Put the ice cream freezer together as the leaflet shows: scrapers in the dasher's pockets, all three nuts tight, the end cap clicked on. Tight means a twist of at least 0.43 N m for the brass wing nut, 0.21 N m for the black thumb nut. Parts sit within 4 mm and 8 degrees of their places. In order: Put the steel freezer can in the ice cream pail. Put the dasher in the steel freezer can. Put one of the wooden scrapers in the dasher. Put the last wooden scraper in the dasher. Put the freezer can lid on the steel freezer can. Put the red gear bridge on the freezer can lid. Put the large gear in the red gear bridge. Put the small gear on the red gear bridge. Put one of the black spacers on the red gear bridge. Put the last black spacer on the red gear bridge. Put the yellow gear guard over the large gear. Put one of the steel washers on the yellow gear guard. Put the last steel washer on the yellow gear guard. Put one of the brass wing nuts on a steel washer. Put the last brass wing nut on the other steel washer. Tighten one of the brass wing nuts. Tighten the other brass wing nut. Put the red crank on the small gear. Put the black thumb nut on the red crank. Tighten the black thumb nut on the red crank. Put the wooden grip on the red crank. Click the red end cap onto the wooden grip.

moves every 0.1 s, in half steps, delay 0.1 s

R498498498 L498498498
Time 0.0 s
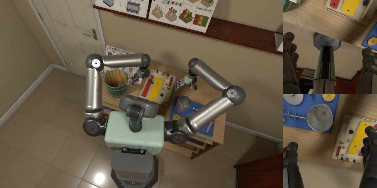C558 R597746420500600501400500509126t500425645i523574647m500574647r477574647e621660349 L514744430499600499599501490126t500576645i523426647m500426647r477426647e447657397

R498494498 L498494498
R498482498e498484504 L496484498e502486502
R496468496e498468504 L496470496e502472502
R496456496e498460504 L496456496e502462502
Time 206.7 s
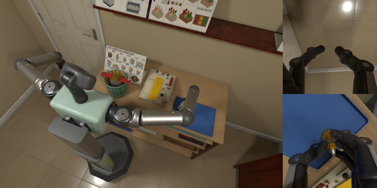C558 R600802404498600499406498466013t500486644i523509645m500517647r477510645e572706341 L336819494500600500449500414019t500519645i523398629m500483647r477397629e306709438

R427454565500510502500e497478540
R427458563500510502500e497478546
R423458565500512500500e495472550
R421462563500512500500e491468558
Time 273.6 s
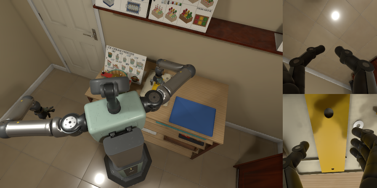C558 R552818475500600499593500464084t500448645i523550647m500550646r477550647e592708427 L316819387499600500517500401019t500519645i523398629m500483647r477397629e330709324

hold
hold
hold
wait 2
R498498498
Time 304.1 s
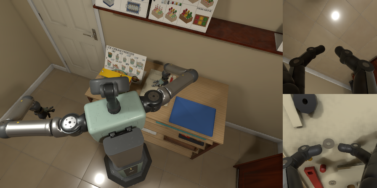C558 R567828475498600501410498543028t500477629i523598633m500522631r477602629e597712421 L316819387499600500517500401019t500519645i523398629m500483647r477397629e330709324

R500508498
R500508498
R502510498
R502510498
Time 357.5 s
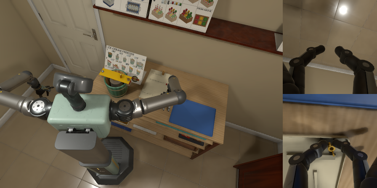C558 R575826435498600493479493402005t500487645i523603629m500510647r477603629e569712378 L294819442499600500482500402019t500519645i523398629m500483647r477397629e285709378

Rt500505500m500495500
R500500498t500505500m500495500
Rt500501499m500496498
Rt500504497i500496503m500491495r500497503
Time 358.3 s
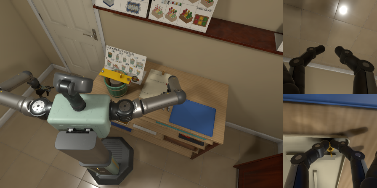C558 R575826435498600493479493402000t500490644i523596634m500507646r477597634e569713379 L294819442499600500482500402019t500519645i523398629m500483647r477397629e285709378

R500492498i500493505r500494505
R500486498i500493504r500494504
R500480498i500493504r500496503
R494474506500504500500i500493504r500497502
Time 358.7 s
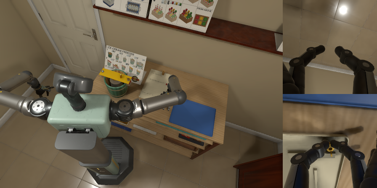C558 R575823435498600494479493402000t500490644i523588640m500507646r477590639e570712377 L294819442499600500482500402019t500519645i523398629m500483647r477397629e285709378

R486466516500510500500i500493504r500496502
R474450530500520500500i500493504r500499501
R463432544498530500500i500494503r500498501
R455420553498536500500r500497502
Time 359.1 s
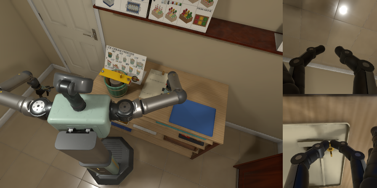C558 R570813442497600494465493407000t500491644i523581644m500507646r477588641e569709380 L294819442499600500482500402019t500519645i523398629m500483647r477397629e285709378

R449420551500536500500r500498501
R445422549500536500500e482466538
R441426547498536500500e479456546
R439426547500536500500i500499500r500498501e477458544
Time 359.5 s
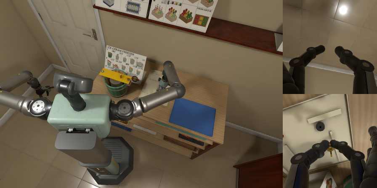C558 R558795453495600495440493420000t500491644i523579645m500507646r477586642e566702387 L294819442499600500482500402019t500519645i523398629m500483647r477397629e285709378

R433430545500536500500e473454544
R429434541500536500500e469454546
R427436541500536500500e465452546
R422442539500536500500r500498501e461452546
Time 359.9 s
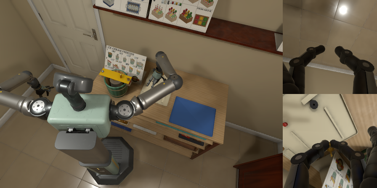C558 R542781463494600496420493440000t500491644i523578645m500507646r477584643e560692396 L294819442499600500482500402019t500519645i523398629m500483647r477397629e285709378

R419444541500536500500e457454547
R416450537500536500500e455458545
R410454537500536502500e451460545
R408458537500536502500e449466545
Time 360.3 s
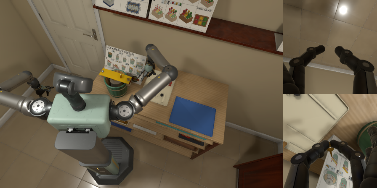C558 R523770472493600498407493464000t500491644i523578645m500507646r477582644e550682405 L294819442499600500482500402019t500519645i523398629m500483647r477397629e285709378

R408462535500536500500e445470545
R404466531500536500500e443474543
R402472527500536500500e441478541
R402476525502536500500e438478539
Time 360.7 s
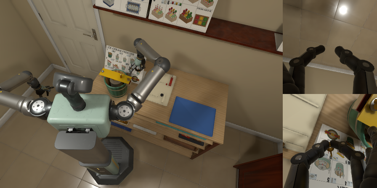C558 R502762480493600499401493491000t500491644i523578645m500507646r477582644e538676414 L294819442500600500482500402019t500519645i523398629m500483647r477397629e285710378

R402478523502536502500e436480537
R400482519500538502500
R398488513500538500500
R396490509502536500500e428490533
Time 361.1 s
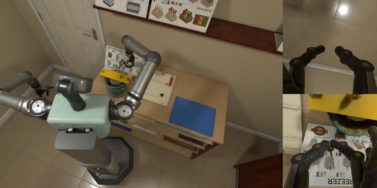C558 R479759485493600502402493520000t500491644i523578645m500507646r477582644e524674422 L294819442500600500482500402019t500519645i523398629m500483647r477397629e285709378

R396492505502536500500e426486527
R396494499500536500500e428498527
R398498495500536502500e424496523
R398498493502536502500e422496519
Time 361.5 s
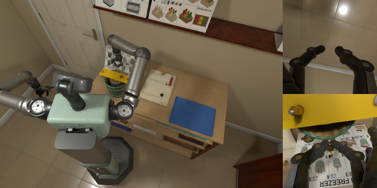C558 R455758486494600504411493546000t500491644i523578645m500507646r477582644e508671428 L293819442500600500482500402019t500519645i523398629m500483647r477397629e285709378

R396500487502536500500e420504519
R402502483500534500500e424512519
R410502481500532500500e426502509
R434504485502524500500e442496501
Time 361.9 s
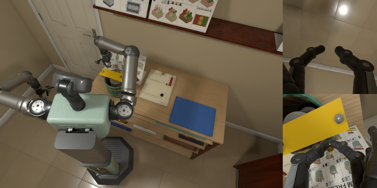C558 R433758483495600505426493567000t500491644i523578645m500507646r477582644e491671431 L293819442500600500482500402019t500519645i523398629m500483647r477397629e285709378

R464500490502514500500e464500500
R488498494500506502500e484504502
hold
hold
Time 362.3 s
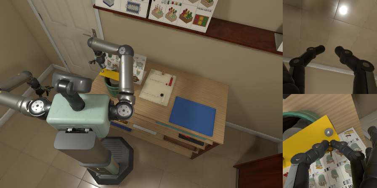C558 R427759482496600506431493572000t500491644i523578645m500507646r477582644e487671431 L294819442500600500482500402019t500519645i523398629m500483647r477397629e285709378

hold
hold
hold
R502498496
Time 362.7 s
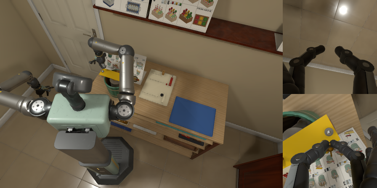C558 R427759482495600506431492572000t500491644i523578645m500507646r477582644e487671431 L293819442500600500482500402019t500519645i523398629m500483647r477397629e285709378

R506498496
R506498496
hold
hold
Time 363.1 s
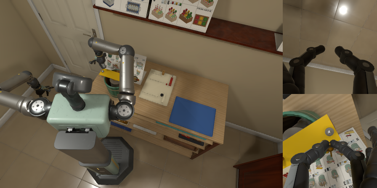C558 R428759482495600506431492572000t500491644i523578645m500507646r477582644e488671431 L294819442500600500482500402019t500519645i523398629m500483647r477397629e285709378

R488518486502500502500
R478534476504500504500
R486524482
R498506492502500502500
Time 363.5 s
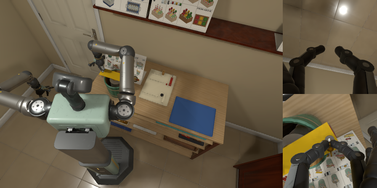C558 R424763479494600508431490572000t500491644i523578645m500507646r477582644e489674432 L293819442500600500482500402019t500519645i523398629m500483647r477397629e285709378

hold
hold
R502498498
R502502498
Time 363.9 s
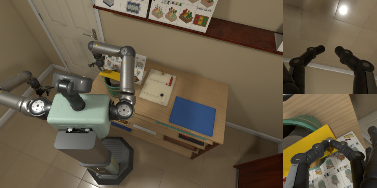C558 R424764479493599508431490572000t500491644i523578645m500507646r477582644e489674432 L294819442500600500482500402019t500519645i523398629m500483647r477397629e285709378

R502506498
R502508498
R502506498
R504506496
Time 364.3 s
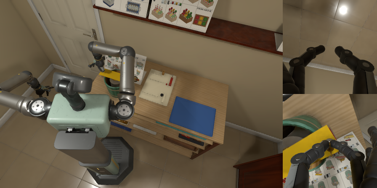C558 R424765480493599508431490572000t500491644i523578645m500507646r477582644e489675432 L293819442500600500482500402019t500519645i523398629m500483647r477397629e285709378

R504508496
R502508496
R502506498
hold
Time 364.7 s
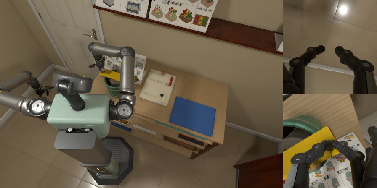C558 R424767479493599508431490572000t500491644i523578645m500507646r477582644e489676433 L294819442500600500482500402019t500519645i523398629m500483647r477397629e285709378

R502498496
hold
R504498498
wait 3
Rt500505498m500491496r500499500
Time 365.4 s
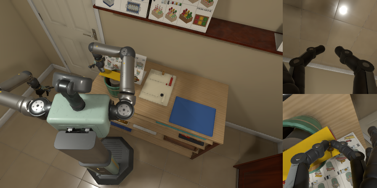C558 R424767479493599508431490572000t500490644i523578645m500508647r477581644e489676433 L293819442500600500482500402019t500519645i523398629m500483647r477397629e285709378

Rt500502500m500497499
Rt500499500m500501500r500501500
Rr500501500
Rt500499500m500501500
Rt500499500
Rt500497500m500502500
Rt500496500m500504500
hold
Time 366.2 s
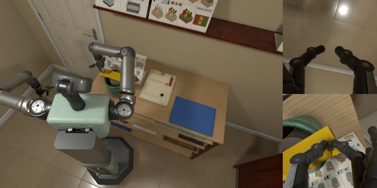C558 R424767479493599508431490572005t500487644i523578645m500510647r477582644e489676433 L294819442500600500482500402019t500519645i523398629m500483647r477397629e285709378

Ri500511494m500504500r500509494
Rt500498500i500517491r500511493
Ri500515492r500512492
Ri500512492r500512491
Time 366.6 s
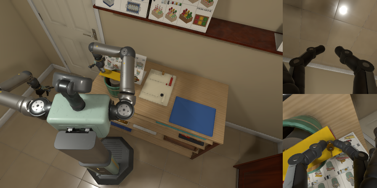C558 R424767479493599508431490572012t500485645i523592638m500514647r477592638e489676433 L294819442500600500482500402019t500519645i523398629m500483647r477397629e285709378

Ri500509492r500510492
Ri500508493
Rr500504496
Rr500502498
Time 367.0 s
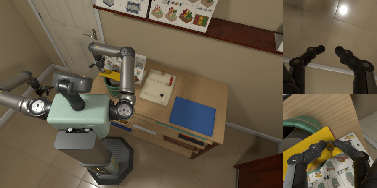C558 R424767479493599508431490572012t500484645i523601630m500514647r477601630e489676433 L294819442500600500482500402019t500519645i523398629m500483647r477397629e285709378

R504494498 L506496498500502500500
R508472496500492500500 L526482506500514500500
R514448494500482500500t500498500m500501500 L552466517502526500500
R542442485500462500500t500496500m500503500 L574454525502538500500
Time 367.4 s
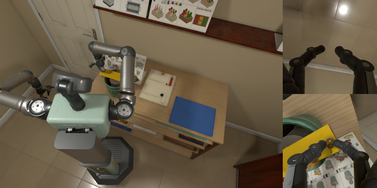C558 R425762479493599508426490567013t500484645i523602629m500514647r477602629e491673431 L299816444500600501472501404019t500519645i523398629m500483647r477397629e285709379

R574452477500440502500 L586450527502546500500
R592466473500428502500e576462469 L596448531502548500500
R596478469498424500500 L598450531502548500500
R592484467498426500500m500501500 L594454529500548498500e527474558
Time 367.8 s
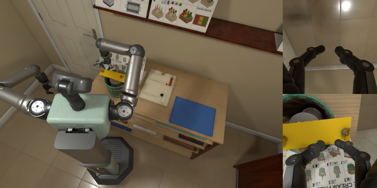C558 R443754474490599503403490522019t500481645i523602629m500517647r477602629e507664424 L319805451500600503440502420019t500519645i523398629m500483647r477397629e289705388

R590486465498426500500 L590458529500548498500e529472558
R592486465498424500500 L592456529502548498500e535472560
R592490465498426500500 L596456525500548498500
R594500465500426500500e554494469 L598454527500548498500
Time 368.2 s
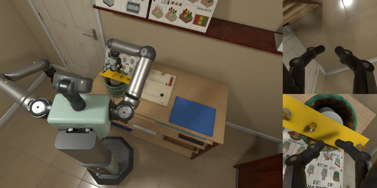C558 R463751466490599497406489466019t500481645i523602629m500518647r477602629e522660415 L339796457503600503415504447019t500519645i523398629m500483647r477397629e296699400

R594514467500426500500e552508475 L600456527500548498500
R586528473498430500500e544518485 L598456527500548498500
R572536479498438500500e536526494 L594454525500548498500
R548528483500456498500e522520498 L592452525502548496500e561462551
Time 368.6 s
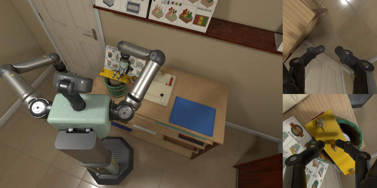C558 R482757460492599492436489424020t500481645i523602629m500518647r477602629e533663410 L361786463504600501402505482019t500519645i523398629m500483647r477397629e307692413

R526516488500474498500e508508500 L592450523500548496500e569452547
R510504494 L590446523500548498500e573452545
R502500498500498500500 L590448523500546498500e575464543
R500498498 L590450523500546498500e578468539
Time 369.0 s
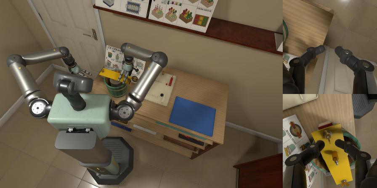C558 R485759459494599491446489417020t500481645i523602629m500518647r477602629e535664410 L381775469506600499402506519019t500519645i523398629m500483647r477397629e323682423

L590450525500548498500e584468535
L592452525500548498500e590470533
L592452525500548498500e596472529
L594458527498548498500e606478525
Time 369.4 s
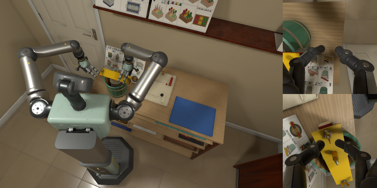C558 R485759459494599491445489417020t500481645i523602629m500518647r477602629e535664410 L402765475507600496416508554019t500519645i523398629m500483647r477397629e342675430

L596466531498548498500e616484521
L592478531500546498500e618490517
L584488529500540498500
L558496519500528498500
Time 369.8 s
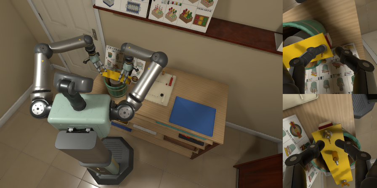C558 R485759459494599491445489417020t500481645i523602629m500518647r477602629e535664410 L422760482506599492439510579019t500519645i523398629m500483647r477397629e367672433

L530500510502516498500
L508500502
L496498498500502500500
L494498498500500500500
